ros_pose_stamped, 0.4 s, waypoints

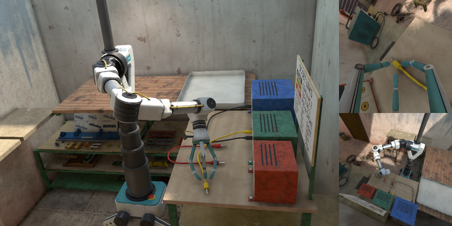R 520 -455 43, 17 -67 -72, -17 70 -69, 37, tips 0 -25 199, 22 12 200, -22 13 199. Base. Camera 723 -1508 867, -26 86 -43, 96 24 -11
pose: {position: {x: 0.5196, y: -0.4549, z: 0.0433}, orientation: {x: -0.110, y: 0.922, z: -0.368, w: 0.046}}
gripper: {position: 0.0371}
thumb: {thumb_x: 0.0000, thumb_y: -0.0247, thumb_z: 0.1991}
index: {index_x: 0.0216, index_y: 0.0124, index_z: 0.1995}
middle: {middle_x: -0.0216, middle_y: 0.0131, middle_z: 0.1991}
base: {forward: 0.0000, left: 0.0000, turn_left: 0.000}

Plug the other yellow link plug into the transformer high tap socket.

pose: {position: {x: 0.5230, y: -0.4668, z: 0.0261}, orientation: {x: -0.110, y: 0.922, z: -0.368, w: 0.046}}
gripper: {position: 0.0363}
thumb: {thumb_x: 0.0000, thumb_y: -0.0238, thumb_z: 0.1991}
index: {index_x: 0.0206, index_y: 0.0120, index_z: 0.1995}
middle: {middle_x: -0.0217, middle_y: 0.0131, middle_z: 0.1991}
